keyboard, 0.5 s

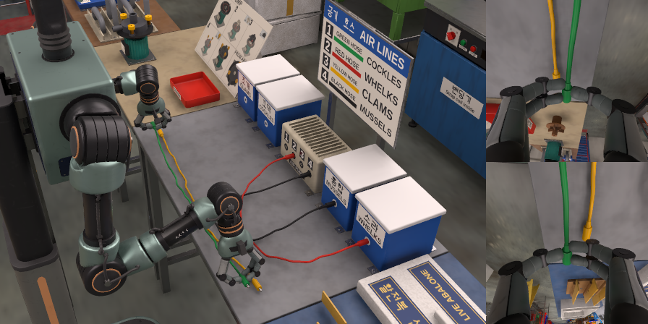R 6 1155 982, 19 95 -23, 86 -6 51, 7, tips 0 -13 130, 12 10 130, -12 12 131. L -295 1152 1644, -3 96 29, -94 7 -33, 7, tips 0 13 129, 12 -10 131, -12 -12 131. Base. Camera 1202, 0 62 78, 100 0 0

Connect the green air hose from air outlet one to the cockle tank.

R> d73 r25 w43 q19 x7 index 0 -1 0 L> d112 r21 w17 k2 e19 l4 x7 thumb 0 -1 -1 index 0 1 -1 middle 0 1 0
